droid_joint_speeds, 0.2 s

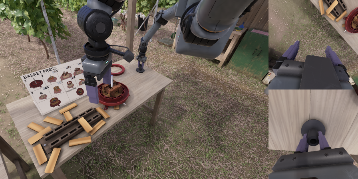R joints 53 57 -123 55 -24 13 -152, 334 -595 834, 0 0 -100, 97 -25 0, 36. L joints 1 123 -4 131 -65 23 135, 324 425 1305, 0 0 -100, 0 -100 0, 94. Torso joints 657. Base. Camera 156 756 1610, 13 -76 -63, -97 -23 8

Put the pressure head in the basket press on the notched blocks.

[0.00, 0.00, 0.00, 0.00, 0.00, 0.00, 0.00, 1.00, 0.00, 0.00, 0.00, 0.00, 0.00, 0.00, 0.00, 0.00, 0.000, 0.000, 0.000, 0.00]
